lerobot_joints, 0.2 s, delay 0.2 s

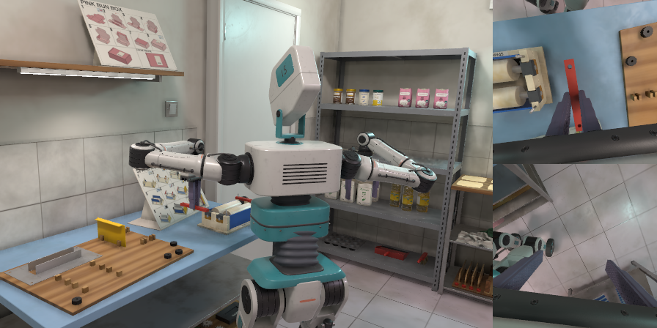R joints -57 68 83 135 99 -116 25, 220 -439 172, 0 0 -100, 0 -100 0, 128. L joints 106 69 -101 123 -83 91 90, 370 294 132, 0 1 -100, -59 80 1, 17. Torso joints 380. Base. Camera -1252 620 635, 93 -32 -19, -32 -95 3
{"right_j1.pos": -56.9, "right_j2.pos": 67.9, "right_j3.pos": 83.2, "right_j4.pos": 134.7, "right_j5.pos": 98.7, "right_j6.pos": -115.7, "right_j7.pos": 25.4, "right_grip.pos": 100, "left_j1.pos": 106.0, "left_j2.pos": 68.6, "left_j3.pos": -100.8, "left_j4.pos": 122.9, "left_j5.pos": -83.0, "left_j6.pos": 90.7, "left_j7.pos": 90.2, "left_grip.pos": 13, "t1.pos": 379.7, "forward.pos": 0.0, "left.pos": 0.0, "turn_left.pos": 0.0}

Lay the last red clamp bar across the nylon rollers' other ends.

{"right_j1.pos": -56.9, "right_j2.pos": 67.8, "right_j3.pos": 83.3, "right_j4.pos": 134.8, "right_j5.pos": 98.8, "right_j6.pos": -115.7, "right_j7.pos": 25.4, "right_grip.pos": 100, "left_j1.pos": 103.5, "left_j2.pos": 51.0, "left_j3.pos": -98.7, "left_j4.pos": 117.0, "left_j5.pos": -81.7, "left_j6.pos": 87.6, "left_j7.pos": 100.7, "left_grip.pos": 0, "t1.pos": 379.9, "forward.pos": 0.0, "left.pos": 0.0, "turn_left.pos": 0.0}
